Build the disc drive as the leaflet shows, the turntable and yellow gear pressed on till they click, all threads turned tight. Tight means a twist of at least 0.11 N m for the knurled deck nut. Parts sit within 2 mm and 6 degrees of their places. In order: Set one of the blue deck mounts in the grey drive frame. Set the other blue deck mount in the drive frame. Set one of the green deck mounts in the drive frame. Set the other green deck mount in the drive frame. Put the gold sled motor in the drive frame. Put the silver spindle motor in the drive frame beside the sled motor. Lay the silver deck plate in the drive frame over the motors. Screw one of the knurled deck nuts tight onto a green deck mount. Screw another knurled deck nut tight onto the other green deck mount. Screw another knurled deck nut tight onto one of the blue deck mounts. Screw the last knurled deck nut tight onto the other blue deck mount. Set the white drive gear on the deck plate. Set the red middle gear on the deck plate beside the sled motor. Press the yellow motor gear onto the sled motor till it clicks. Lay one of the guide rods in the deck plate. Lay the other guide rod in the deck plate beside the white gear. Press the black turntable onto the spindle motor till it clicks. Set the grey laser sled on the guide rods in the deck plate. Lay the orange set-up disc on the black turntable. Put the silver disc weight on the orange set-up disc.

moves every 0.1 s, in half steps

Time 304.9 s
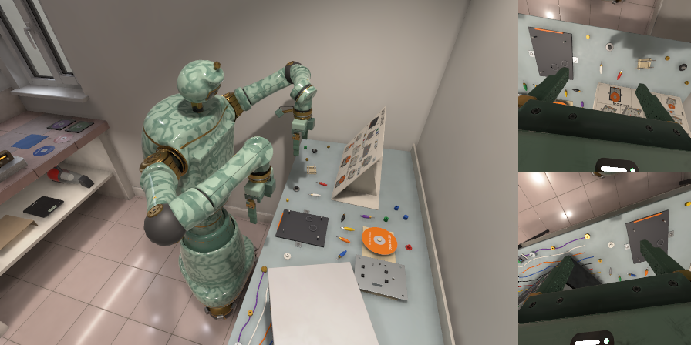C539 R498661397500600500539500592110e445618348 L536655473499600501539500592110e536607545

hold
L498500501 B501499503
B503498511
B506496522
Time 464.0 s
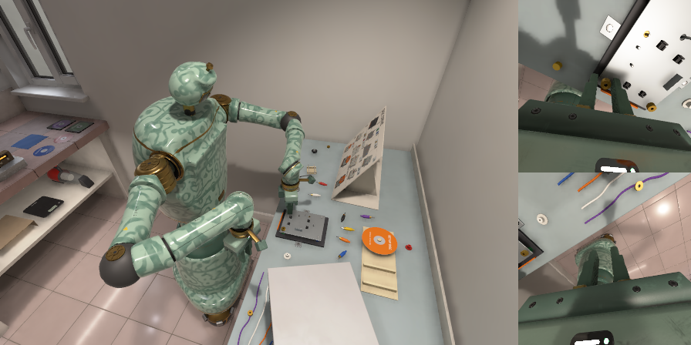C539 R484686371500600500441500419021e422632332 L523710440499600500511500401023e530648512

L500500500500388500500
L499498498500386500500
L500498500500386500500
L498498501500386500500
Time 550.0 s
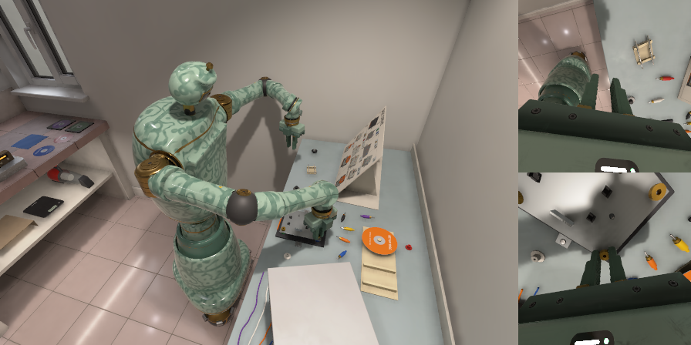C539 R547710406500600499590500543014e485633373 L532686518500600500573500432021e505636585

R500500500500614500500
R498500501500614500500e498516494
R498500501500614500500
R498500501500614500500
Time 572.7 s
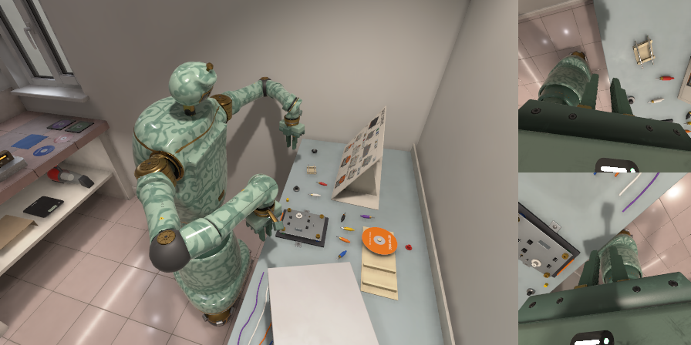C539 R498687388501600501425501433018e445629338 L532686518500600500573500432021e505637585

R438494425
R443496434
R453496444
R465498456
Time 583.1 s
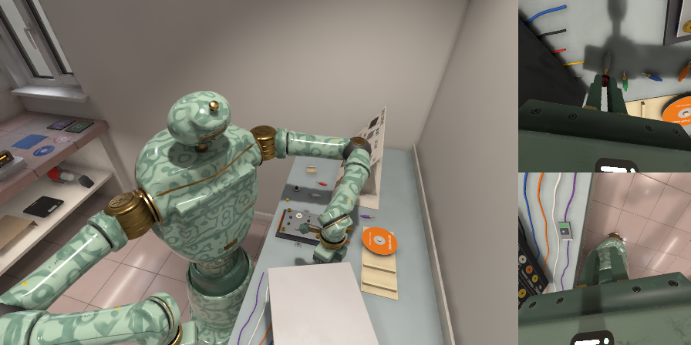C539 R449686303500600500402500480018e376630301 L544700368500600500568500573010e577634432

L447498484
L468500490
L489500498
hold
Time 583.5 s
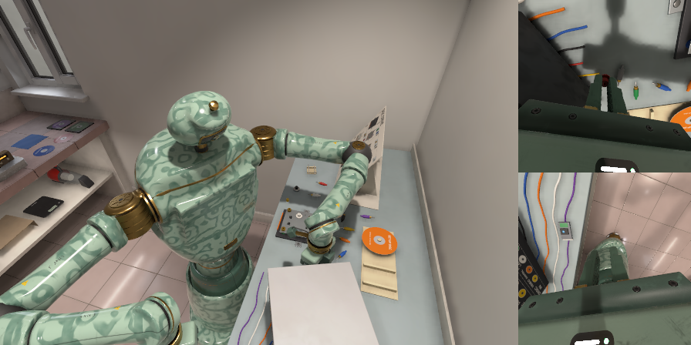C539 R449686303500600500402500480018e376630301 L537700366500600500568500573010e575634427

hold
B500500501
B496500508
B488500520
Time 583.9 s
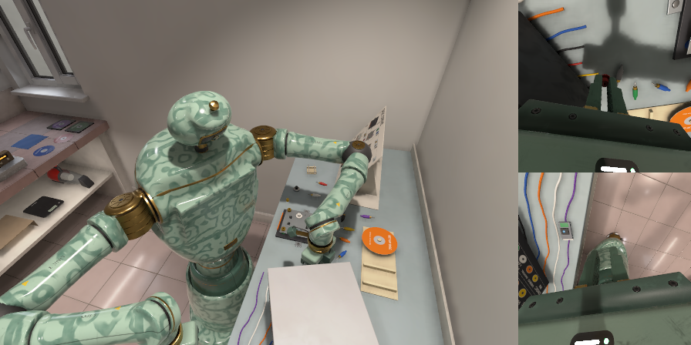C539 R450686303500600500402500479018e377630301 L537700367499600500568500574010e575634429

B480500535
B473500549
B467499560
B462499568
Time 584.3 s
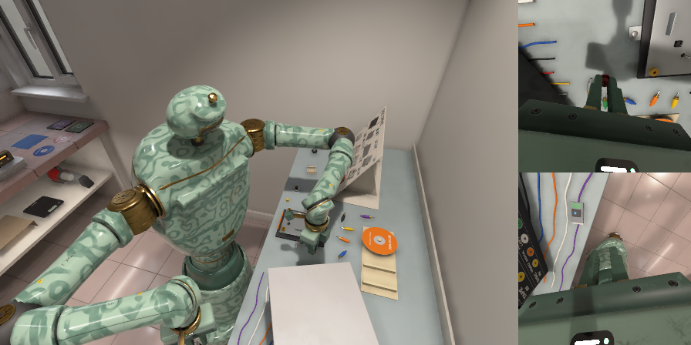C539 R459686313500600500406500466018e387630301 L537700388499600500557501582010e566634454

B459499573
B458498575
B459498573
B462499568
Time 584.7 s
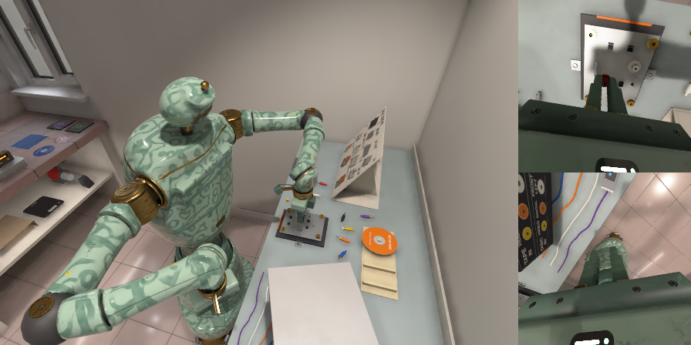C539 R470686332500600500415500447018e403630304 L530700422500600499538501592010e544634493

B467499561
B473499550
B479500537
B487500522
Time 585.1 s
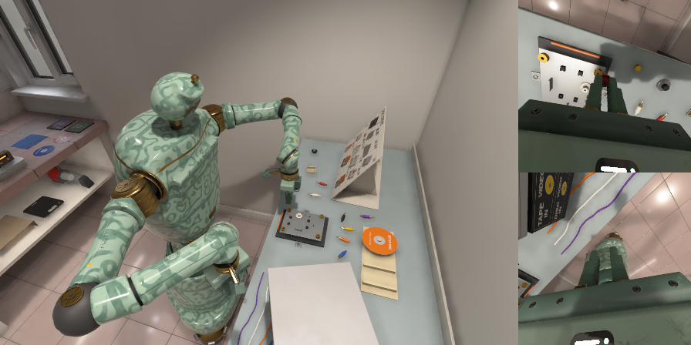C539 R476686346500600500425500434018e413630308 L521700444500600499524501597010e525634516

hold
hold
hold
hold
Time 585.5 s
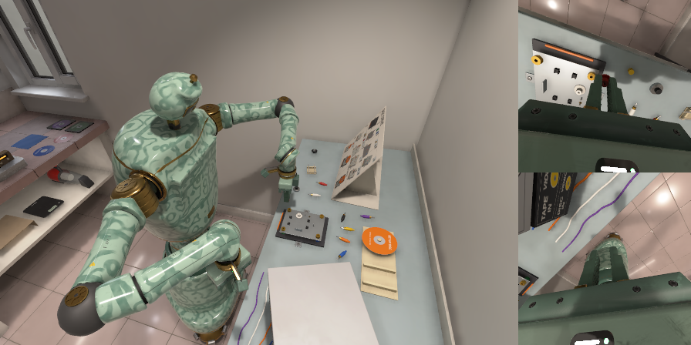C539 R476686347500600500425500433018e414630309 L520700446500600500522500597010e523634518

hold
hold
hold
L513488489500508500500
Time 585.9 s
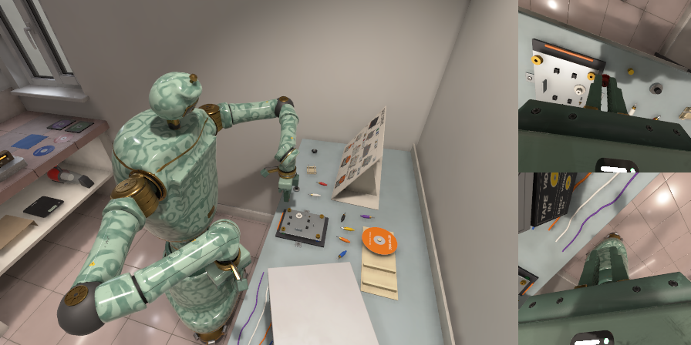C539 R476686347500600500425500433018e414630309 L520700446500600499522501597010e523634518

L528480476500518500500
L545482463500526500500
L555492455500530500500
L554502458502530499500
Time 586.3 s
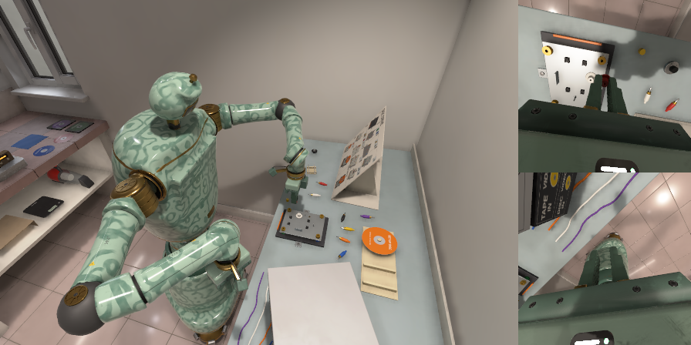C539 R476686347500600500425500433018e414630309 L529697439499600500539501592010e524634511

L547508464502526499500
L535514472499522498500
L524520482499518498500
L512516490
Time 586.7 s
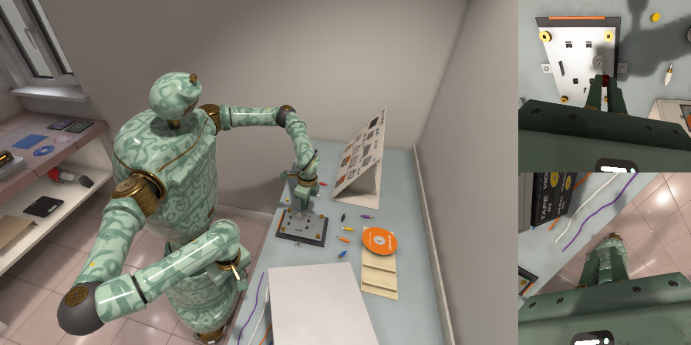C539 R476686347500600500425500433018e414630309 L537700433499600501554500584010e524638503

hold
hold
hold
hold
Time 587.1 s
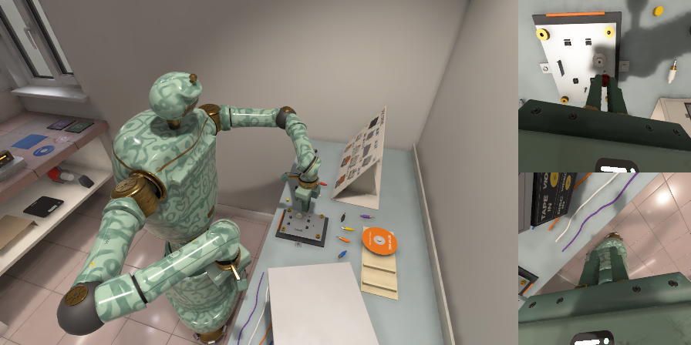C539 R476686347500600500425500433018e414630309 L538701432499600500554500584010e524638503

L498504501
L498506501
L498508501
L500510500
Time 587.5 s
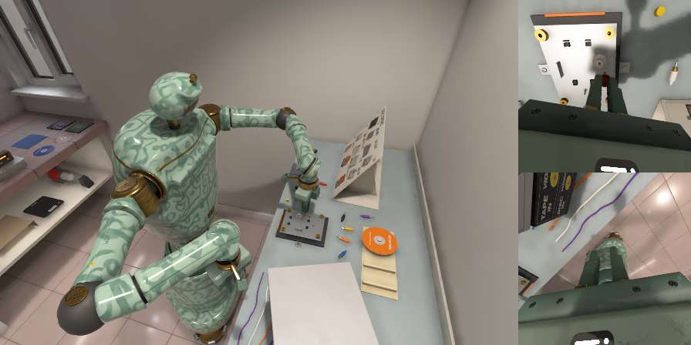C539 R476686347500600500425500433018e414630309 L537702432499600501554500584010e524639503

L501510502
L501508502
L498508501498500501500
L498510501
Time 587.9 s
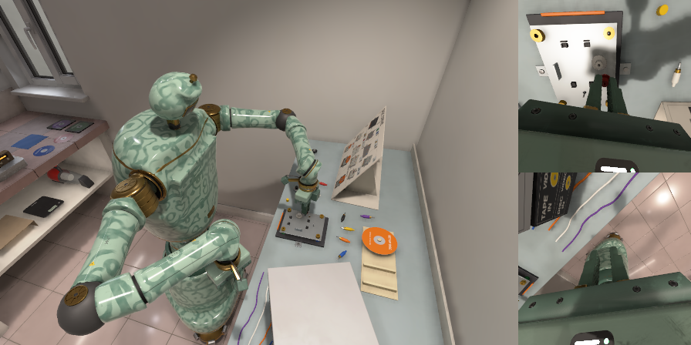C539 R476686347500600500425500433018e414630309 L538704432499600500554501584010e524640503

L500510500
L500510500
L500508500
L498508501
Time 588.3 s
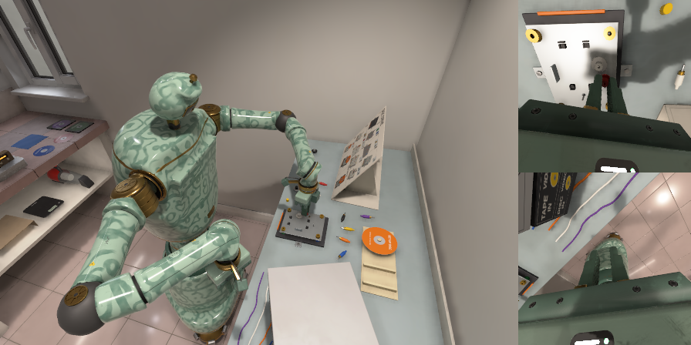C539 R476686347500600500425500433018e414630309 L538707432499600500554501584010e524642503

L498506501
L498506501
L500506500
L500506500
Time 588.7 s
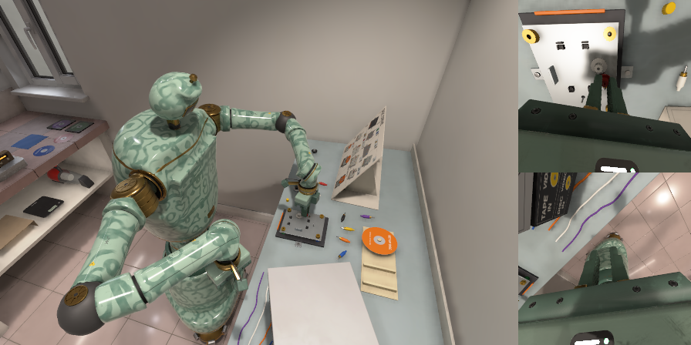C539 R476686347500600500425500433018e414630309 L538708432499600500554501584010e524643503

L498506501
L498506501
hold
L500502500
hold
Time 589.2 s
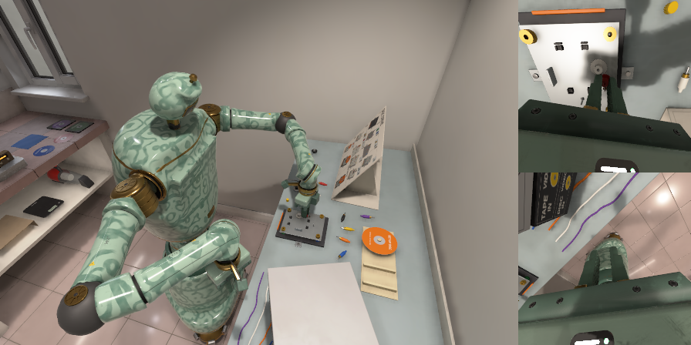C539 R476686347500600500425500433018e414630309 L538709432499600500554501584010e524644503

hold
L498500501500500500510
L498500501500500500507
hold
hold
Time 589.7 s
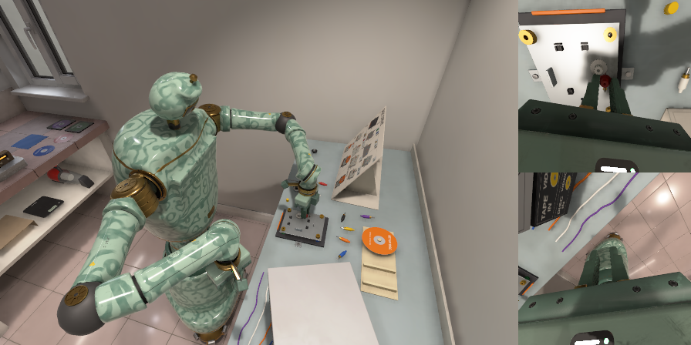C539 R476686347500600500425500433018e414630309 L537709432499600500554501584017e524644503

hold
hold
L500484500
L499468504
L488462521
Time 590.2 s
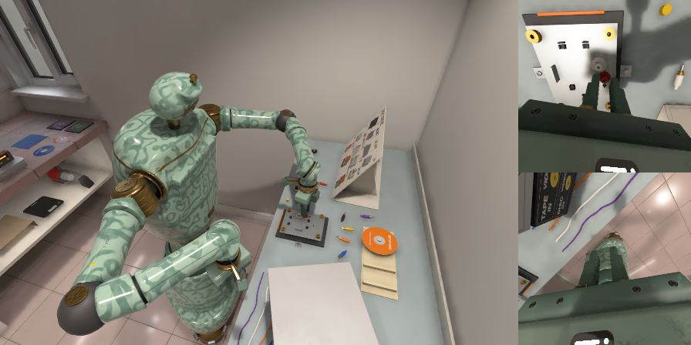C539 R476686347500600500425500433018e414630309 L537705433499600500554501584017e524642503

L476468543
L462480571
L452490588500500500511
L450502593
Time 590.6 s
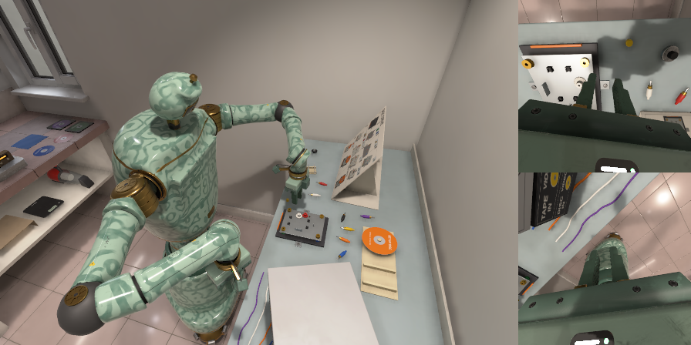C539 R476686347500600500425500433018e414630309 L529702448500600499554501584028e523638518

L454514586
L464528564
L477536539
L489526518
